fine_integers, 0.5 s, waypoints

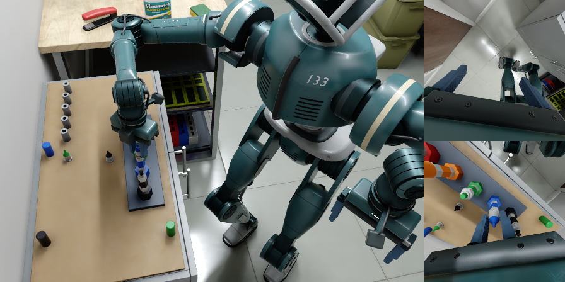R 417 -233 139, 0 0 -100, -30 95 0, 24. L 298 320 277, 0 0 -100, 0 -100 0, 110. Base. Camera 751 322 939, -48 -43 -77, -70 71 4
41749,-23330,13894,4799,-31034,60,2382,29808,31971,27650,31412,0,-3,11000,0,0,0

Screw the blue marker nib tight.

41765,-23321,13894,9508,-29905,35,2382,29804,31968,27650,31412,-5,-6,11000,-10,-16,0
